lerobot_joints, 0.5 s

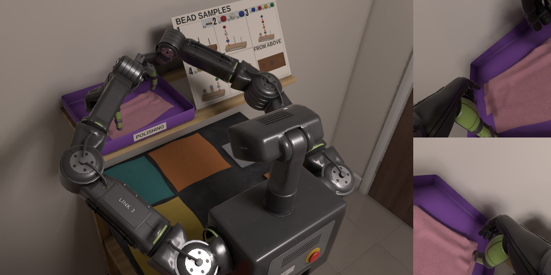R joints 114 2 -89 41 82 -74 34, 669 -10 404, 9 2 -100, 99 13 9, 35, tips 15 22 125, 21 72 126, 4 72 125, -12 72 122, -27 74 109. L joints 120 26 -94 76 -104 98 -121, 578 181 391, -6 16 -99, -95 -32 0, 71, tips 15 12 123, 15 -105 124, 6 -43 75, -10 -40 66, -22 -39 60. Torso joints 398. Base. Camera -353 470 1119, 62 -44 -65, -57 -82 2
{"right_j1.pos": 114.4, "right_j2.pos": 2.2, "right_j3.pos": -88.6, "right_j4.pos": 41.1, "right_j5.pos": 81.8, "right_j6.pos": -73.8, "right_j7.pos": 33.7, "right_grip.pos": 37, "right_thumb_x.pos": 15.2, "right_thumb_y.pos": 21.8, "right_thumb_z.pos": 124.7, "right_index_x.pos": 21.0, "right_index_y.pos": 72.1, "right_index_z.pos": 125.6, "right_middle_x.pos": 4.0, "right_middle_y.pos": 71.9, "right_middle_z.pos": 125.1, "right_ring_x.pos": -12.3, "right_ring_y.pos": 72.4, "right_ring_z.pos": 121.7, "right_little_x.pos": -27.3, "right_little_y.pos": 74.3, "right_little_z.pos": 108.9, "left_j1.pos": 120.0, "left_j2.pos": 25.9, "left_j3.pos": -93.6, "left_j4.pos": 75.9, "left_j5.pos": -104.2, "left_j6.pos": 98.5, "left_j7.pos": -120.6, "left_grip.pos": 73, "left_thumb_x.pos": 15.0, "left_thumb_y.pos": 11.6, "left_thumb_z.pos": 123.1, "left_index_x.pos": 15.2, "left_index_y.pos": -104.5, "left_index_z.pos": 123.9, "left_middle_x.pos": 5.9, "left_middle_y.pos": -43.2, "left_middle_z.pos": 74.8, "left_ring_x.pos": -9.9, "left_ring_y.pos": -40.0, "left_ring_z.pos": 66.3, "left_little_x.pos": -21.5, "left_little_y.pos": -39.2, "left_little_z.pos": 60.0, "t1.pos": 397.5, "forward.pos": 0.0, "left.pos": 0.0, "turn_left.pos": 0.0}

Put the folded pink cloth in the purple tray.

{"right_j1.pos": 114.4, "right_j2.pos": 2.2, "right_j3.pos": -88.6, "right_j4.pos": 41.1, "right_j5.pos": 81.8, "right_j6.pos": -73.8, "right_j7.pos": 33.7, "right_grip.pos": 37, "right_thumb_x.pos": 15.3, "right_thumb_y.pos": 21.3, "right_thumb_z.pos": 124.7, "right_index_x.pos": 20.9, "right_index_y.pos": 72.1, "right_index_z.pos": 125.6, "right_middle_x.pos": 4.3, "right_middle_y.pos": 72.5, "right_middle_z.pos": 125.2, "right_ring_x.pos": -12.3, "right_ring_y.pos": 72.4, "right_ring_z.pos": 121.7, "right_little_x.pos": -27.6, "right_little_y.pos": 73.9, "right_little_z.pos": 109.2, "left_j1.pos": 119.7, "left_j2.pos": 26.5, "left_j3.pos": -93.8, "left_j4.pos": 76.9, "left_j5.pos": -104.3, "left_j6.pos": 98.9, "left_j7.pos": -119.5, "left_grip.pos": 65, "left_thumb_x.pos": 15.0, "left_thumb_y.pos": 5.0, "left_thumb_z.pos": 124.6, "left_index_x.pos": 15.2, "left_index_y.pos": -99.0, "left_index_z.pos": 125.4, "left_middle_x.pos": 5.9, "left_middle_y.pos": -43.2, "left_middle_z.pos": 74.6, "left_ring_x.pos": -9.9, "left_ring_y.pos": -40.0, "left_ring_z.pos": 66.2, "left_little_x.pos": -21.0, "left_little_y.pos": -38.7, "left_little_z.pos": 60.7, "t1.pos": 397.5, "forward.pos": 0.0, "left.pos": -0.1, "turn_left.pos": 0.0}
